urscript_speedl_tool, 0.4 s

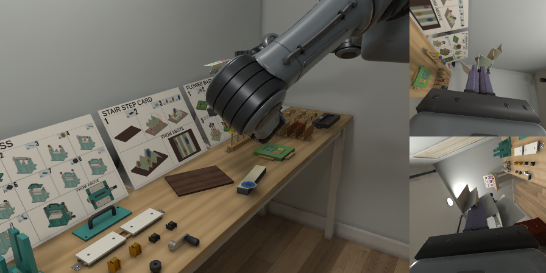R 87 206 1202, -53 0 -85, 12 99 -7, 0. L 70 248 1041, -21 -1 98, 2 -100 -1, 6. Base. Camera 1396, -1 35 94, 100 3 0

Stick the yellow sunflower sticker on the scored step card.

speedl(in_tool([0.000, 0.000, 0.000, 0.00, 0.00, 0.00]), a=5) # right
rq_move(255) # right
speedl(in_tool([0.000, -0.001, 0.062, 0.00, 0.00, 0.00]), a=5) # left
rq_move(234) # left
set_base([0.000, 0.000, 0.000])
